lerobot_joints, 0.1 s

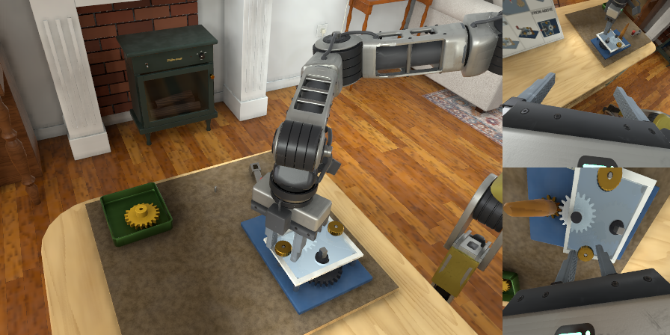R joints 70 52 -72 85 -102 91 -161, 498 -315 70, 0 0 -100, -20 98 0, 36. L joints 48 42 -26 142 -105 89 17, 354 79 256, 41 -62 -67, -85 -52 -4, 110. Torso joints 461. Base. Camera 854 -58 601, -55 -53 -64, -72 69 4
{"right_j1.pos": 70.4, "right_j2.pos": 52.0, "right_j3.pos": -71.6, "right_j4.pos": 84.6, "right_j5.pos": -102.2, "right_j6.pos": 91.3, "right_j7.pos": -160.9, "right_grip.pos": 33, "left_j1.pos": 48.2, "left_j2.pos": 41.9, "left_j3.pos": -25.9, "left_j4.pos": 142.3, "left_j5.pos": -105.1, "left_j6.pos": 88.8, "left_j7.pos": 17.3, "left_grip.pos": 100, "t1.pos": 461.2, "forward.pos": 0.0, "left.pos": 0.0, "turn_left.pos": 0.0}

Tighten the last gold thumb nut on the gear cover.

{"right_j1.pos": 70.4, "right_j2.pos": 51.9, "right_j3.pos": -71.6, "right_j4.pos": 84.5, "right_j5.pos": -102.2, "right_j6.pos": 91.4, "right_j7.pos": -160.6, "right_grip.pos": 33, "left_j1.pos": 48.2, "left_j2.pos": 41.9, "left_j3.pos": -25.9, "left_j4.pos": 142.3, "left_j5.pos": -105.1, "left_j6.pos": 88.8, "left_j7.pos": 17.3, "left_grip.pos": 100, "t1.pos": 461.2, "forward.pos": -0.1, "left.pos": 0.0, "turn_left.pos": 0.0}
